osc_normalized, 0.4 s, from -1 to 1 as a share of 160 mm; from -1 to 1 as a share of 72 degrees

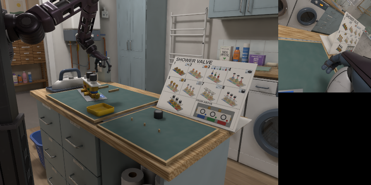R 336 -460 175, 1 0 -100, -42 -91 -1, 54, tips 13 6 104, 20 72 105, 5 73 105, -9 34 55, -18 33 50. Base. Camera -848 -341 372, 93 -26 -27, -27 -96 0

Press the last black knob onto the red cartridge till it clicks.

[-0.503, -0.296, -0.082, 0.000, 0.000, 0.000, -0.36, 0.000, 0.000, 0.000, 0.000, 0.000, 0.000, 0.000, 0.000, 0.000, 0.000, 0.000, 0.000, 0.000, 0.000, 0.000, 0.000, 0.000, 0.000]
